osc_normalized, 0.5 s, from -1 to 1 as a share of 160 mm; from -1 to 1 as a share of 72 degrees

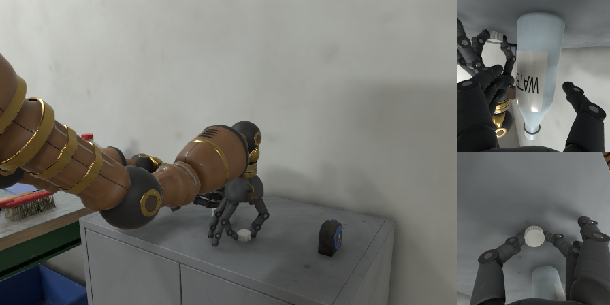R 678 -238 20, -1 0 -100, -76 65 0, 25, tips 0 -21 144, 23 78 145, 0 22 146, -23 77 145. L 736 -132 94, 35 -91 -21, 93 36 0, 100, tips 0 59 145, 23 -58 147, 0 -58 147, -23 -58 147. Camera -26 -672 406, 81 55 -22, 56 -83 -1

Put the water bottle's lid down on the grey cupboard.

[0.016, 0.020, -0.019, 0.000, 0.000, 0.002, 0.83, 0.000, 0.000, 0.000, 0.000, 0.000, 0.000, 0.000, 0.000, 0.000, 0.000, 0.000, 0.000, 0.015, 0.016, -0.002, 0.000, 0.000, 0.004, -0.59, 0.000, 0.000, 0.000, 0.000, 0.000, 0.000, 0.000, 0.000, 0.000, 0.000, 0.000, 0.000]
